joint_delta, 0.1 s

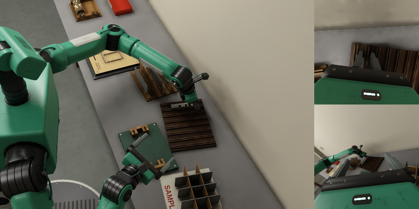R joints 17 41 -6 143 -122 52 26, 491 -154 290, 68 72 -10, 66 -67 -33, 110. L joints 73 42 -83 87 -120 70 49, 727 254 25, 39 0 -92, 0 -100 0, 25. Torso joints 579. Base. Camera 380 -934 1399, 9 66 -75, 99 -13 1

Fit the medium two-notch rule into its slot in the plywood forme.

R502500500501500502502500 L517476500450574555464500 T499
